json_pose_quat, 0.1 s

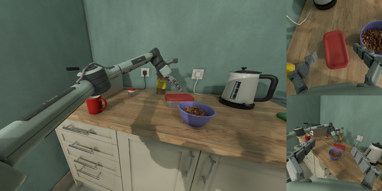R 362 -223 1235, 76 65 -7, 64 -76 -6, 116. L 765 0 1030, 21 -60 -77, -94 -33 0, 116. Head 17 20. Camera 157 28 1187, 90 28 -34, 30 -95 0
{"right": {"position": [0.362, -0.223, 1.235], "rotation": [0.253, -0.693, -0.233, -0.633], "gripper": 0.116}, "left": {"position": [0.765, 0.000, 1.030], "rotation": [0.193, 0.768, -0.545, 0.275], "gripper": 0.116}, "head": [0.302, 0.345]}

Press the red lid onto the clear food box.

{"left": {"position": [0.764, 0.003, 1.064], "rotation": [0.211, 0.758, -0.541, 0.297]}}
